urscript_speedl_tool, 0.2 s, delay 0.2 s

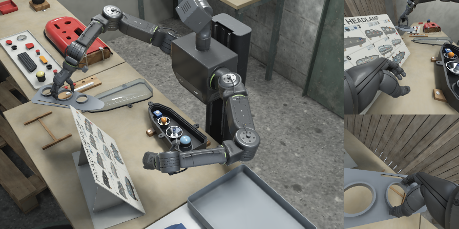R -502 1142 1421, -1 100 0, -82 -1 -58, 65, tips 13 4 105, 20 81 106, 5 81 105, -8 35 47, -18 35 43. L -91 1194 1063, 18 84 51, 94 0 -33, 24, tips 13 -21 105, 20 -58 106, 5 -57 105, -8 -34 55, -18 -32 50. Base. Camera 1311, -2 67 74, 100 3 0

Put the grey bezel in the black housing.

speedl(in_tool([0.097, -0.106, -0.045, -0.02, -0.03, -0.71]), a=5) # right
rq_move(94) # right
set_thumb([0.000, 0.000, 0.000]) # right
set_index([0.000, 0.000, 0.000]) # right
set_middle([0.000, 0.000, 0.000]) # right
set_ring([0.000, 0.000, 0.000]) # right
set_little([0.000, 0.000, 0.000]) # right
speedl(in_tool([0.000, 0.000, 0.000, 0.00, 0.00, 0.00]), a=5) # left
rq_move(179) # left
set_thumb([0.000, 0.000, 0.000]) # left
set_index([0.000, 0.000, 0.000]) # left
set_middle([0.000, 0.000, 0.000]) # left
set_ring([0.000, 0.000, 0.000]) # left
set_little([0.000, 0.000, 0.000]) # left
set_base([0.000, 0.000, 0.00])
